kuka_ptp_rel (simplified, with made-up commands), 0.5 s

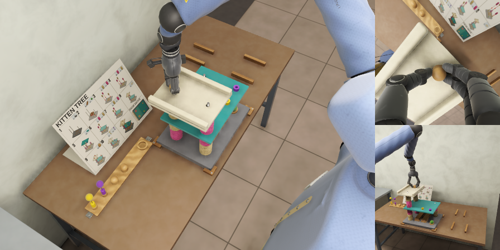R joints 124 26 -139 105 -52 21 -158, 777 -199 374, 0 0 -100, 77 -64 0, 20, tips 0 -21 175, 15 20 176, -15 23 177. Torso joints 794. Base. Camera 112 474 1501, 37 -42 -83, -76 -65 -1

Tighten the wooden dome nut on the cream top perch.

PTP_REL {A1 -5.98, A2 4.40, A3 10.47, A4 -1.52, A5 -10.42, A6 -3.37, A7 33.71}
GRIP(5.2)
